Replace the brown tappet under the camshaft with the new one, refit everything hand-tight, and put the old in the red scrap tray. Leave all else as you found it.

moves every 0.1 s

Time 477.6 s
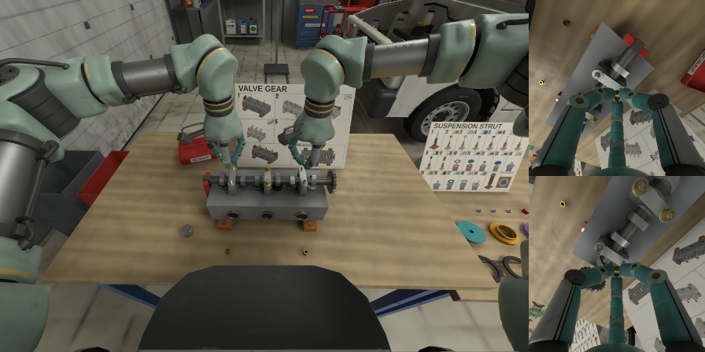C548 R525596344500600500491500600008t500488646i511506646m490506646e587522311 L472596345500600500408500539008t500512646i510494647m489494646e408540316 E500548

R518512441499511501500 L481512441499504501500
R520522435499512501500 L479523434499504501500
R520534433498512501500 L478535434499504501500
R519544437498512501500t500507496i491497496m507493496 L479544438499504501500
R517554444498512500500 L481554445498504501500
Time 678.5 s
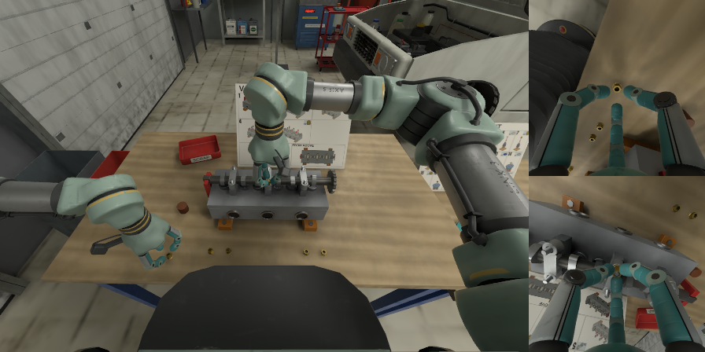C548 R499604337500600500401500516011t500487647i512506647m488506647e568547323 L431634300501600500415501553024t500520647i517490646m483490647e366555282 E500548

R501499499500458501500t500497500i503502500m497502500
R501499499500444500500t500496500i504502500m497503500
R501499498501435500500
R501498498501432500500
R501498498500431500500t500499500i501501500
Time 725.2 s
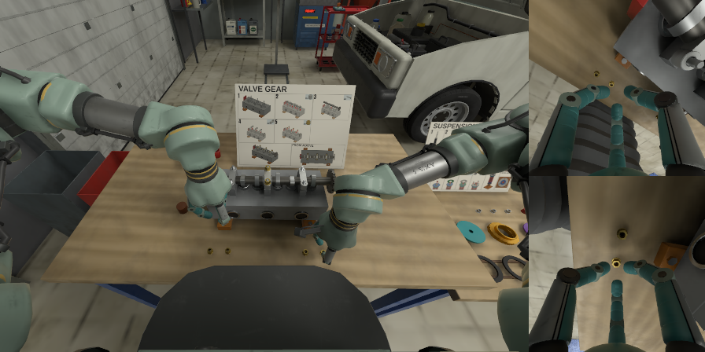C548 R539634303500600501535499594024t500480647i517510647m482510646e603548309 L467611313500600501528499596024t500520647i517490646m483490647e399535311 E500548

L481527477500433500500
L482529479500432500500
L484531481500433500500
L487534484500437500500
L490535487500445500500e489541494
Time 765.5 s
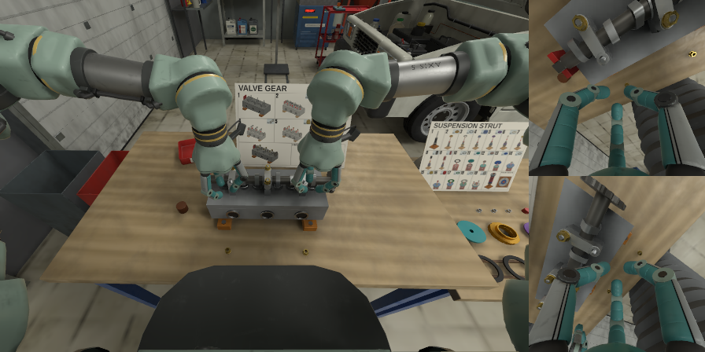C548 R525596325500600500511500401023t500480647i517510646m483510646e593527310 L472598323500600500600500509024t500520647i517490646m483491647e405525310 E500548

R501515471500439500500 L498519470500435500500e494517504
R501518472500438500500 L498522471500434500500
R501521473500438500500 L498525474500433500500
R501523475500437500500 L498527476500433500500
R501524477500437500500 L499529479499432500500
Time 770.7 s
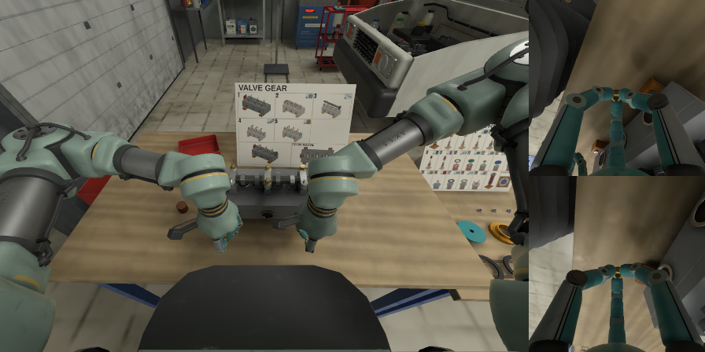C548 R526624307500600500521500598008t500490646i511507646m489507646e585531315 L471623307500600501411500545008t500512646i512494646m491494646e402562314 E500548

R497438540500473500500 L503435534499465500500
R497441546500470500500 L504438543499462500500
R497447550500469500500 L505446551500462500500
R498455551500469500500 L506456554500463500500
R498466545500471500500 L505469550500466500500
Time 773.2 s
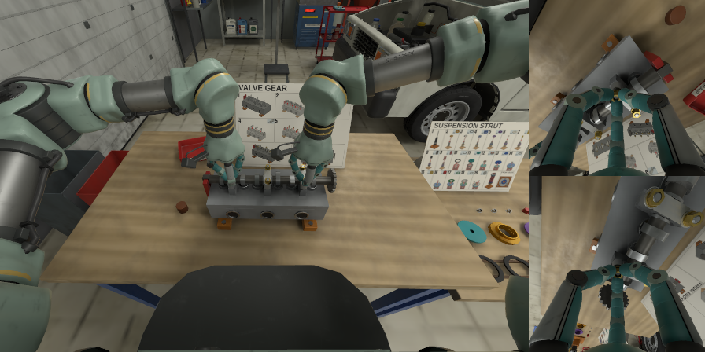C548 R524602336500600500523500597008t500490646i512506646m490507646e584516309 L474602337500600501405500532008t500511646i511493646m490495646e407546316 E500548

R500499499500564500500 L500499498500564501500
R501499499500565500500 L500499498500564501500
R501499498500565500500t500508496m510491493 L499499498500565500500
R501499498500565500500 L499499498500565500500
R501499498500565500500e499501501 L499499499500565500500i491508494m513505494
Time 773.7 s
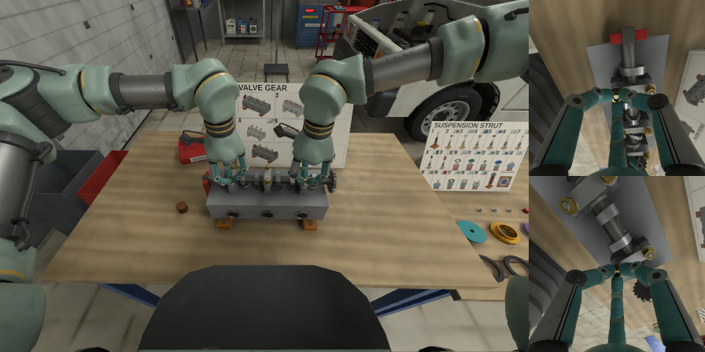C548 R524602336500600500593500536008t500489646i512505646m490506645e584516309 L474602337500600500472500596008t500511646i510492646m489495646e407540315 E500548

R501499498500565500500 L499499499501564500500
R501499498500565500500i487497494 L499499499500564500500
R501499498500564500500m509493494 L499499499501564500500
R501499498500564500500 L499499499500565501500
R501499497500565500500e498500501 L499499499501565501500
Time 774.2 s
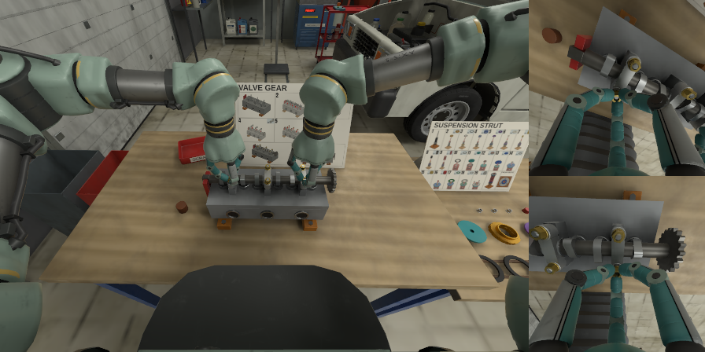C548 R524602336500600500583501444008t500488647i511505646m490505645e584516309 L474602337500600500564500577008t500512646i510493645m489495647e407535315 E500548

R501499497500565500500 L499499499500565501500i492509495m514505493
R501499497500565500500 L499499499500564500500
R501499497499565500500 L499499499500564500500
R501499497499565500500 L499499500501565500500
R500499497499565500500t500511495i490497495m510495494 L499499500501565500500
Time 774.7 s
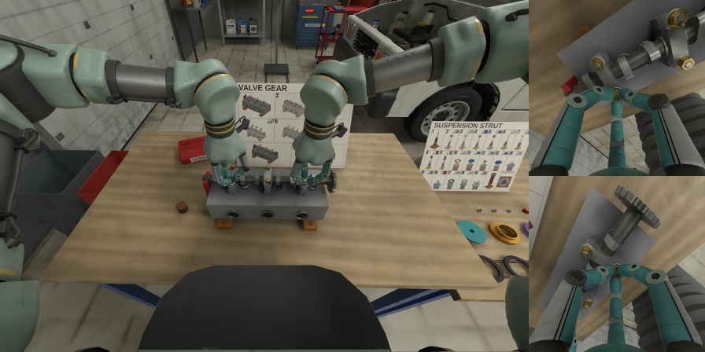C548 R524602336499600500500500400008t500488647i510505645m488504646e584516309 L474602337500600500600500491008t500512646i511494646m490495647e409531314 E500548

R500499497500565500500 L499499500501565500500
R500499497500565500500e497500501 L499499500500565500500
R500499497499564500500 L500499500500565500500
R500499497499564500500i491495495m512494494 L500499500500565500500i490506494
R500499497499565500500 L500499500501564500500
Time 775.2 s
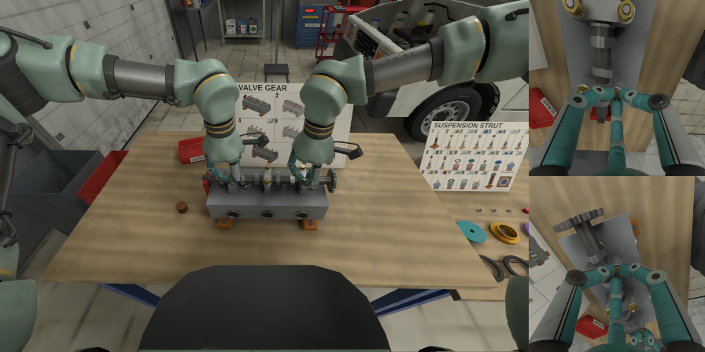C548 R524602336500600500417500444008t500489646i510506646m488505646e584516309 L474602337500600500549500413008t500512646i512494646m491495646e409527313 E500548

R500499497500565500500 L500499500501564500500
R500499497500565500500 L500499500501565500500
R500500497500561500500e498501502 L500499499500562500500
R500500497500543500500 L500499499500543500500
R500499498500522500500 L501499499500522500500
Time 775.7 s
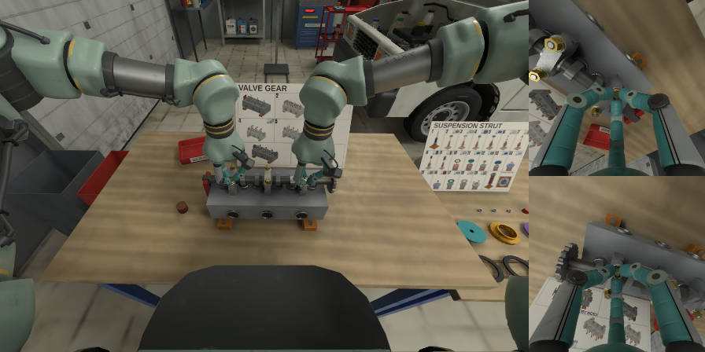C548 R524603336500600501403500524008t500490646i510506646m488506646e584516310 L474603337500600500468500405008t500512646i512494646m491494646e410525313 E500548

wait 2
L500499499
Rt500507497i493495496m509494495 Lt500493497i492505495m509504495
R500499498500497500500t500502499i498498499m503498499 L500499499500497500500t500498499i497502499m503501499
R500499498500493500500t500499500i501500500m499500500 L500499499500493500500t500501500i501500500m499500500
R500499498499484500500t500498500i502501500m498501500 L500499499500485500500t500502500i502499500m498499500
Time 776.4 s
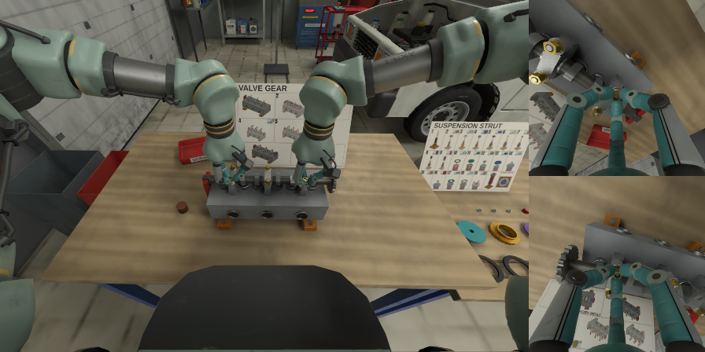C548 R524603336500600501403500525009t500489647i511507646m488507647e584516310 L474603337500600500467500406009t500513646i512494646m490494647e410525313 E500548

R500500498499474500500t500497500i503502500m497502500 L500500499500474500500t500503500i503498500m497498500
R500500498500458500500t500496500i504502500m497502500 L500500499500458500500t500504500i503498500m497498500
R499499499500445500500i502501500 L500499499500444500500
R499498499500435500500 L500498498500435500500i501499500m496498500
R500498499500432500500t500498500m500500499 L500498498500432500500
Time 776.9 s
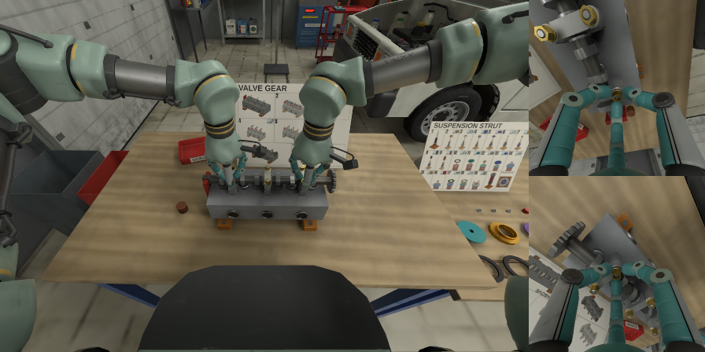C548 R524603336500600500408500462018t500484647i515509646m483509647e584517310 L474603337500600500531500405019t500518647i516492646m486492647e409527313 E500548

R500499499500431500500t500498500i501500500m501500500e498500500 L500499498500431500500i500499500
R500499499500431500500t500498500 L500499499500431500500
R500499499500431500500 L500499499500431500500
R500498499501431500500 L500498499500431500500
R500499499501431500500 L500499499501431500500
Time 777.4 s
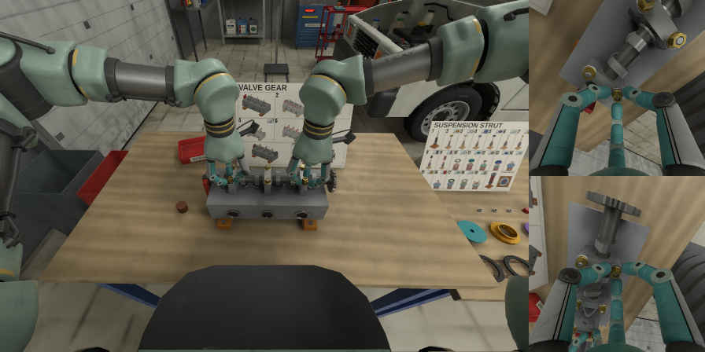C548 R524602336500600500486500401020t500482647i515509646m484509647e584516310 L474602337500600500597500478021t500518647i516491646m484491647e409530314 E500548

R500499498500430500500 L500499498500430500500t500501500
R500499498500430500500i501501501e498500501 L500499499500431500500
R500498499500431500500 L500499499500431500500
R500499499500431500500 L500499499500431500500
R500499499500431500500 L500499498500430500500
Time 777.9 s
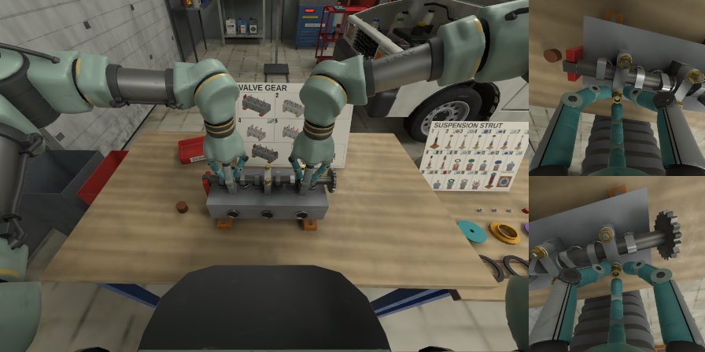C548 R524602336500600500578500438021t500482647i516509647m484509647e584516309 L474603337500600500569500573021t500519647i516491646m484491647e408534315 E500548

R500499499500431500500 L500499498500431500500
R500499499500431500500 L500499498500431500500
R500499499500431500500e498500501 L500499499500431500500
R500499499500430500500 L500499499500431500500
R500498499500430500500 L500499499500431500500
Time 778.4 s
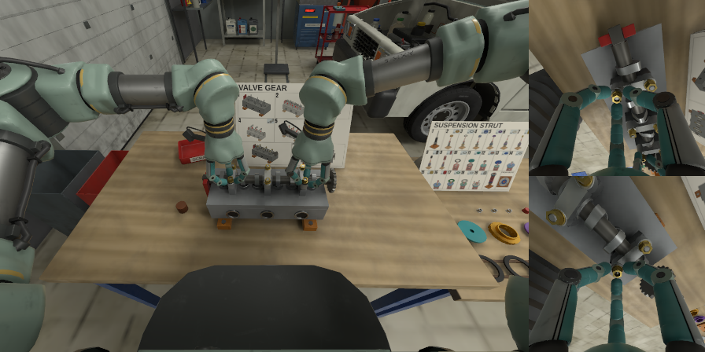C548 R524603336500600500597500526021t500482647i516509647m484509647e583516310 L474602337500600500482500598021t500519647i516491646m484491647e407539315 E500548

R500498498500431500500 L500499499500431500500
R500499498500431500500 L500499499500430500500
R500499498500431500500 L500499499500430500500
R500499499500431500500e498500501 L500498499500431500500
R500499499500435500500 L500499498500435500500
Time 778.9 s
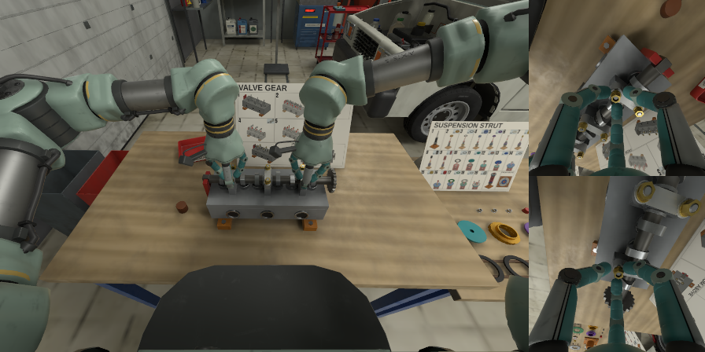C548 R524602336500600500516500599021t500482647i516509647m484509647e584516310 L474602337500600500403500524021t500519647i516491646m484491647e407545316 E500548

R500499499500454500500 L500499498500454500500
R500499499500476500500 L500499498500476500500
R500499499500492500500
hold
hold
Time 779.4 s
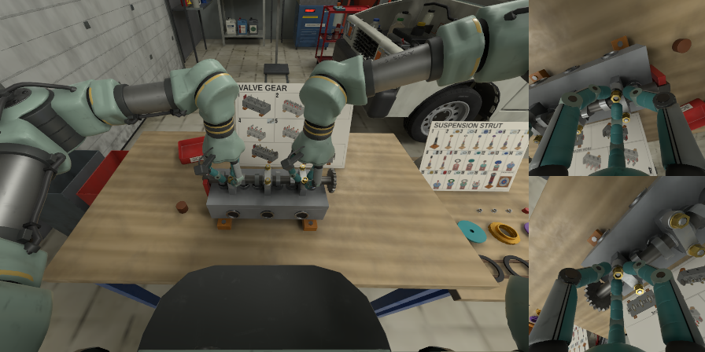C548 R524602336500600500475500597021t500482647i516509647m484509647e583516309 L474602337500600500401500483021t500519647i516491646m484491647e407548316 E500548

R500498500500502500500t500504500i496497500m504498500 L501498499500502500500t500496500i497502500m504502500
R499497500500505500500t500505500i495497500m505498500 L501497499500506500500t500495500i496502500m505503500
R499496500500512500500t500505500i495497500m505497500 L501497499500513500500t500495500
R499497500500520500500t500505500i494497500m505497500 L500498498500521500500t500495500i496502500m505503500
R500498499500533500500t500505500i494497499m501499499 L500498498500534500500t500495500i496502500m505503500
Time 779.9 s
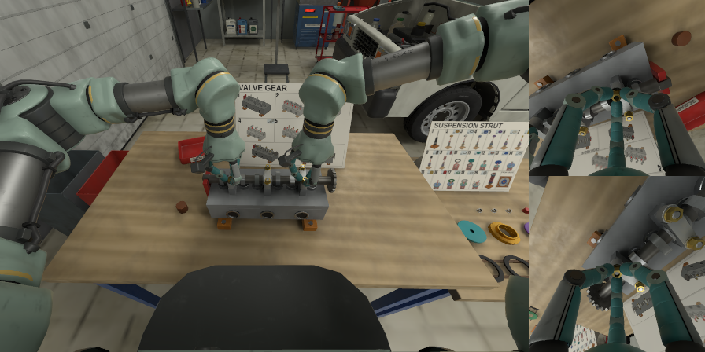C548 R524602336500600500487500599011t500487647i512507648m488507648e583515309 L474602337500600500400500496012t500514647i512493647m488493647e407547316 E500548

R500499499500545500500t500502499i496498498m504498498 L500499499500545500500t500500499i496503500m501500500
R500499499500555500500t500506496i492496495m509495495 L500499499500555500500t500496498i496503498m506503497
R500499499500561500500t500507496i490495494m511493494e498500501 L500499499500561500500t500493496i492506495m511505493
R500499499501564500500t500508496i489494494m511493494 L500499499501564500500t500489495i489508492m515507491
R500498499501566500500t500509495i488494493m511493493 L500499499501565500500
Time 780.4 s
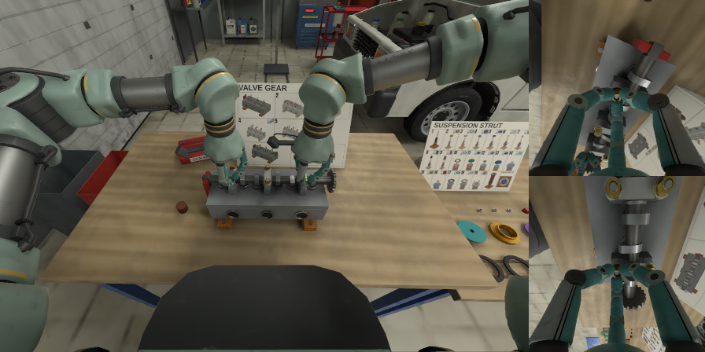C548 R524602337500600500554500584008t500488647i511506647m489506647e583515310 L474602337500600500421500562009t500512647i511493647m489494647e407542316 E500548

R500498499500566500500t500510495i487494492m513492492 L500499498500565500500m513507492
R500498499500566500500 L500498498500565500500
R500498499500565500500 L500498499500565500500
R500498498500565500500e498500501 L500498499500565500500
R500498498500565500500 L500498499501565500500
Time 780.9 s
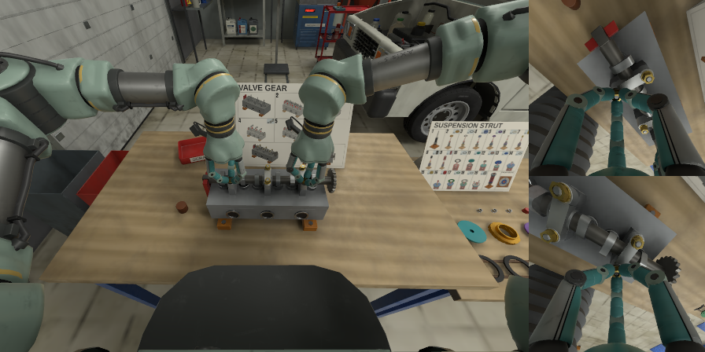C548 R524602336500600500600500492008t500488646i510506647m489506647e583516310 L474602337500600500517500599008t500512646i511494646m490494647e407536315 E500548

R500498499500566500500 L500499499501565500500
R500499499500566500500 L500498499501566500500
R500498499500566500500 L499499499500566500500
R500498499500565500500 L500498499500566500500
R500498499500565500500e497499501 L500499499500565500500
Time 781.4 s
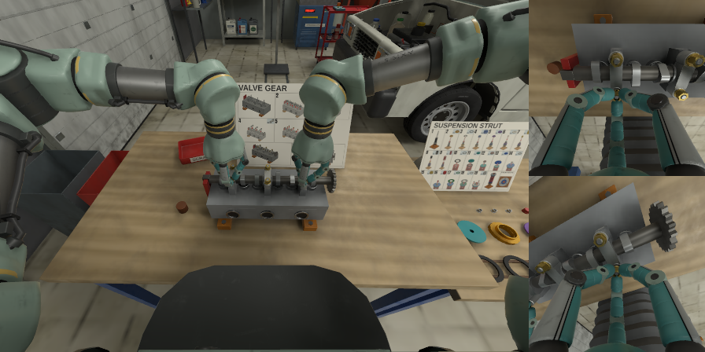C548 R524602337500600500549500413008t500488646i510506647m490506647e584516310 L474602337500600500591500540008t500512646i511494646m490494647e408532314 E500548

R500498499500565500500 L500498499500565500500
R500498499500566499500 L500498499500565500500
R500499499500566499500 L500498499500565500500
R500499499500566500500 L500499499500565500500
R500498499501565500500 L500499499501565500500
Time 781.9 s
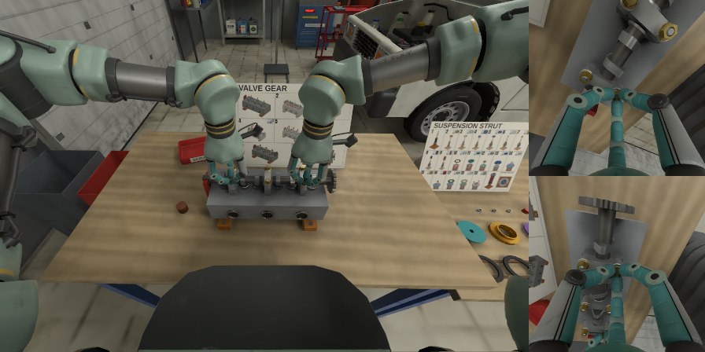C548 R524603337500600500454500411008t500488646i511506647m490506647e583516310 L474603337500600500585500447008t500512646i511494646m490494647e409529314 E500548

R500498498500565500500e498500500 L500498499501565500500
R500498499500565500500 L500498499500566500500
R500499499500566500500 L500499499500566500500
R500498499500566500500 L500499499500566500500
R500498499500562500500 L500499499500562500500
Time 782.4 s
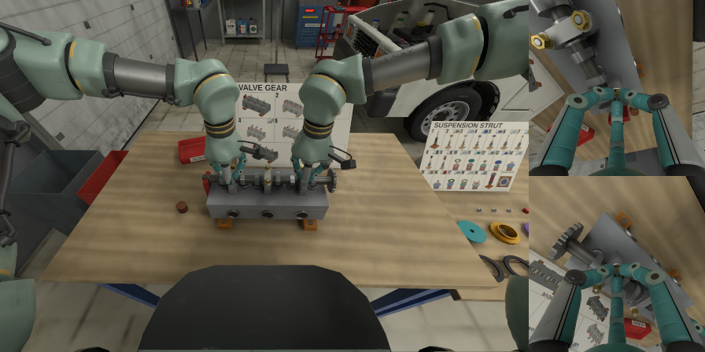C548 R524602337500600500401500489008t500488646i511506647m490506647e583515310 L474602337500600500503500400008t500512646i511494646m490494647e410526313 E500548

R500498499500544500500i487493493m511492493 L500498499500543500500
L501498499500522500500
Rt500508496i489494494m510493494 Lt500492496i490505494m510506494
Rt500506497i491496495m508494495
Lm511506494
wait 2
R500498498
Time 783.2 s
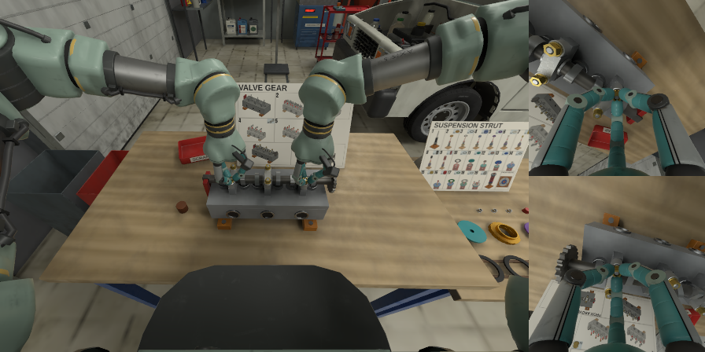C548 R524602337500600500404500527008t500487646i511506647m489506647e583515310 L474602337500600500465500406008t500512646i510494646m489494647e410525313 E500548

hold
hold
R501498498500498500500t500504498i495498498m504497498 L500499499500498500500t500496498i495503497m506503497
R501498498500494500500t500501500i500500501m501500500 L500498499500493500500t500499500i500500501m501500500
R501498498500485500500t500498500i501501500m499501500 L500498499500484500500t500501500i501499500m499499500
R500498498500474500500t500497500i502501500m498501500 L500499499501474500500t500503500i502498500m497499500
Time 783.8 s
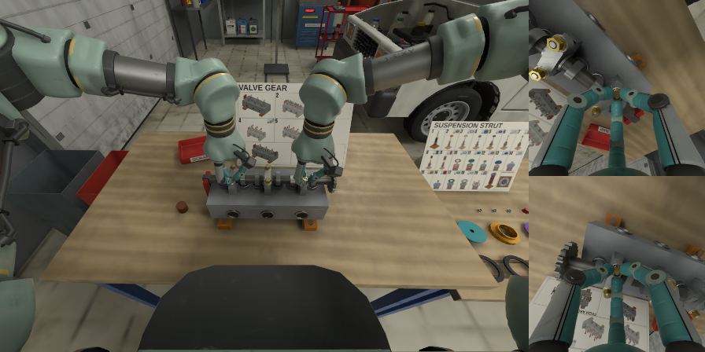C548 R524602336500600500401500516012t500486647i512507647m488507647e583515309 L474602337500600500476500403012t500514647i512493647m488493647e410525313 E500548

R500498499500458500500t500496500i503501499m497501499 L500499499501458500500t500504499i503498499m496498499
R500499499500444500500t500496500i504502499m496502499e498500501 L500499498500445500500
R500499499500435500500 L500499498500435500500t500503500m497498500
R500499499500432500500 L500499498500432500500
R500499498500431500500m499501500 L500499499500431500500
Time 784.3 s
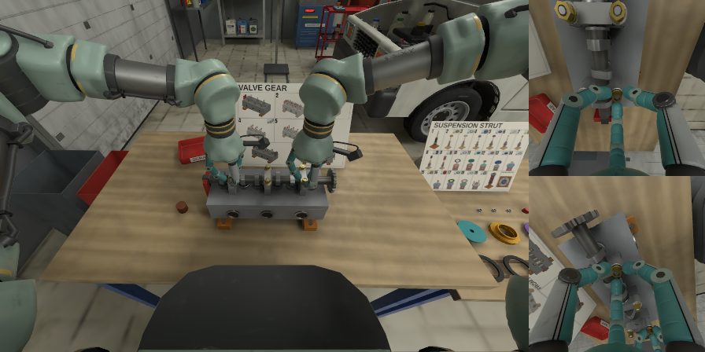C548 R524602336500600500424500435020t500482647i516509646m484509646e583515309 L474602337500600500558500419020t500518647i515491646m484491646e410527313 E500548

R500499499500431500500 L500499499500431500500i501500501
R500499499500431500500 L500499499500431500500
R500499499500431500500e498500501 L500499499500431500500
R500499498501431500500 L500498499501431500500
R500498498501430500500 L500499498500430500500
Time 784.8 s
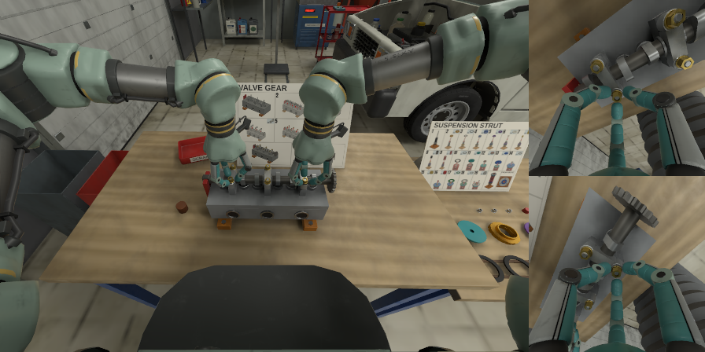C548 R524602336500600500517500401021t500482647i516509646m484509646e583515309 L474602337500600500600500509020t500518647i516491647m484491647e409530314 E500548

R500499498500430500500 L500499498500430500500
R500499499500431500500 L500499499500431500500
R500499499500431500500 L500499499501431500500
R500498499500431500500 L500499499501431500500
R500498499500431500500e497500501 L500499498500431500500
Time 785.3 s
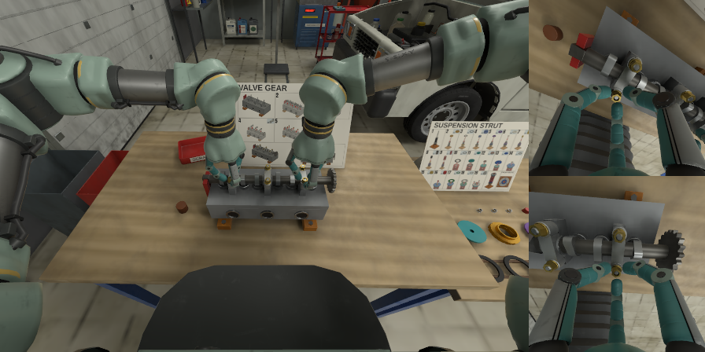C548 R524602336500600500594500465021t500482647i516509646m484509646e583516309 L474602337500600501543500590020t500518647i516491647m484491647e408535315 E500548

R500499499500431500500 L500499498500431500500
R500499499500431500500 L500499499500431500500
R500499499500430500500 L500499499500430500500
R500499499500430500500 L500499499500430500500
R500499499500431500500 L500499499500431500500
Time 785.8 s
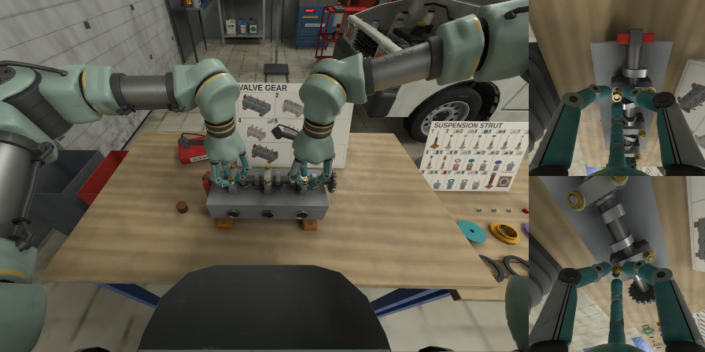C548 R524602337500600500577500563021t500482647i516509646m484509646e583516309 L474602337500600500443500582020t500518647i516491647m484491647e407540316 E500548

R500499498500431500500 L500499499500431500500
R500498498500431500500e498499501 L500498499500431500500
R500498498500431500500 L500499498500431500500
R500498499500434500500 L500499499501435500500
R500499499500454500500 L500499498500454500500
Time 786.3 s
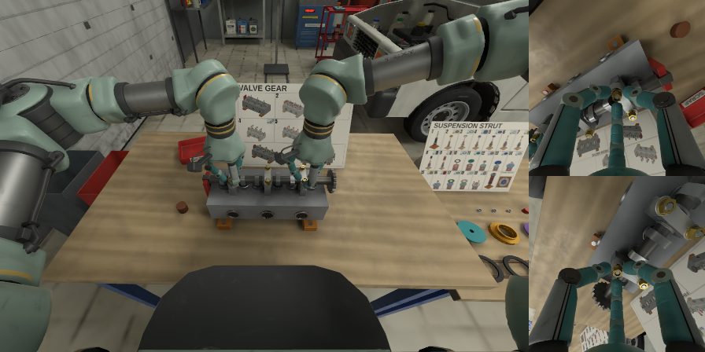C548 R524602336500600500487500599021t500482647i516509646m484509646e583515309 L474603337500600500400500496020t500518647i516491647m484491647e407546316 E500548

R500499499500476500500 L500499499500476500500
R500499499
hold
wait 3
R500499499500495500500t500505500i496498500m504498500 L500498499500494500500t500495500i495503500m504502500
R500499499500492500500 L500498499500490500500
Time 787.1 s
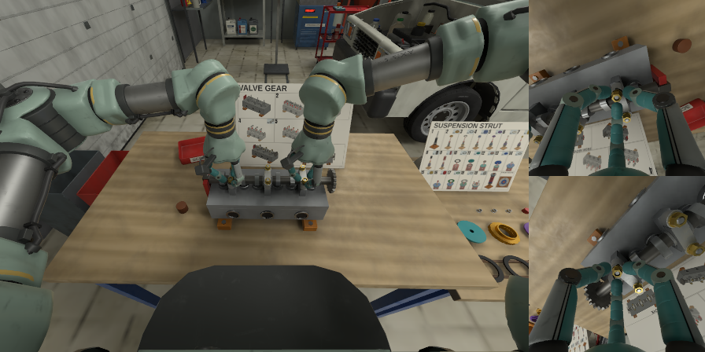C548 R524602336500600500474500597020t500483647i516509646m484509646e583516310 L474603337500600500402500482019t500518647i515492647m485491647e407548317 E500548

R500499499500500500500t500505500i496498500m504498500 L500498498500498500500t500495500i495503500m505502500
R500499499500514500500t500505500i496498500m504498500 L500498498501513500500t500495500i495503500m505502500
R500499499500532500500t500505500i496498500m504498500 L500499498501531500500t500499500i499500499m504503500
R500499499500545500500t500500499i500501500m504497500 L500499499500545500500t500498499i496502498m503502499
R500499499501556500500t500503498i496498498m503498498e498500501 L500499499500556500500t500494497i492506495m508504495
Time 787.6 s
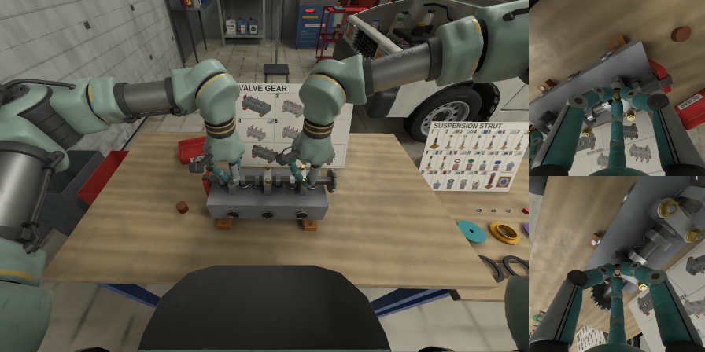C548 R524602337500600500500500600010t500488648i512507647m489507647e583516310 L474602337500600501400500506011t500514647i511493647m488494648e407546316 E500548

R500499499501562500500t500507496i491495495m507495495 L500499499500562500500t500492496i490507495m510504494
R499499499500565500500t500512495i486493493m511493493 L500499499500566500500t500491496i490507494m511504494
R499499499500567500500i486493492m511493493 L500499499500567500500t500491495i488508493m511505493
R500499499500567500500i487493493e498501501 L500498499500567500500t500490495i487508492m512506493
R500499499501567500500t500510495i488493493 L500499499500567500500
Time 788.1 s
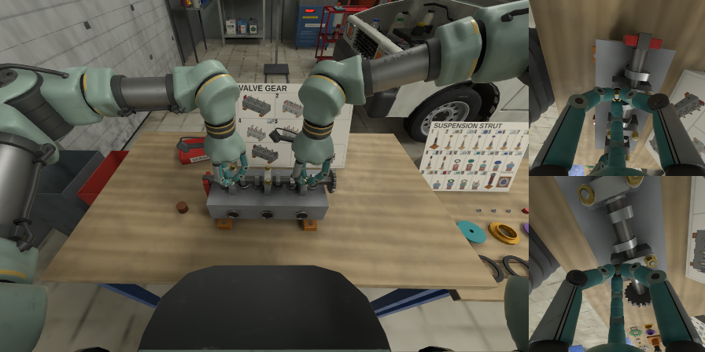C548 R524602336500600500582500557008t500489647i511506646m490506646e583516310 L474603337500600500449500586008t500512646i510494647m489494646e407540316 E500548

R500499499501567500500 L500498499501567500500
R500499499500567500500 L500498499501568500500i488509492
R501499499500567500500 L500498499501568500500
R501499499500567500500e499501501 L500498499500568500500
R501499499500567500500 L500498499500567500500
